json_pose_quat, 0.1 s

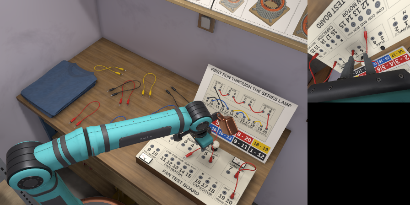R 295 -486 172, 12 -17 -98, 82 58 0, 26. Camera -350 -359 1153, 66 6 -75, 9 -100 -1
{"arm": {"position": [0.295, -0.486, 0.172], "rotation": [0.093, 0.457, 0.883, -0.049], "gripper": 0.026}}

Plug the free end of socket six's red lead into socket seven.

{"arm": {"position": [0.310, -0.463, 0.151], "rotation": [-0.002, 0.475, 0.880, -0.001]}}
